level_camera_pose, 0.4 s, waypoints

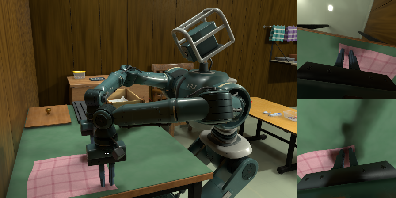R -190 439 856, 0 100 0, 94 0 33, 15. L -118 439 652, -1 100 1, -95 0 -33, 15. Base. Camera 458, 0 26 97, 100 -2 0
R453610464500600500594500533015 L470610413499600501405500467015 B500500500

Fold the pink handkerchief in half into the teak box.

R452611464 L470611413
